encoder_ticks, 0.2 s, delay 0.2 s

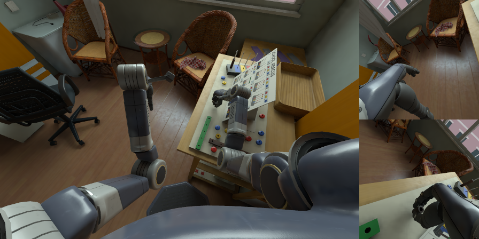R joints 14 26 12 74 13 -68 -32, 570 -341 47, 0 0 -100, 100 6 0, 8, tips 15 33 124, 24 53 125, 6 59 125, -10 43 56, -22 41 51. L joints -47 43 27 99 -30 -98 5, 519 36 245, 0 0 -100, -100 0 0, 96, tips 15 12 123, 23 -106 124, 6 -106 125, -10 -40 66, -21 -39 60. Torso joints 621. Base. Head -11 57. Camera 102 -15 688, 53 -11 -84, -20 -98 0
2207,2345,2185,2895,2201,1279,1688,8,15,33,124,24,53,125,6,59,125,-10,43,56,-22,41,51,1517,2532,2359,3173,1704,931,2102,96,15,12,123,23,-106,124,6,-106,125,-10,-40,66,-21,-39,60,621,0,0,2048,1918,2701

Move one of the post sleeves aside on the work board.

2210,2341,2187,2878,2206,1299,1679,0,14,43,121,23,51,124,6,51,121,-10,43,56,-21,41,51,1517,2532,2359,3173,1705,931,2102,96,15,12,123,23,-106,124,6,-106,125,-10,-41,66,-21,-39,60,621,0,0,2048,1916,2701
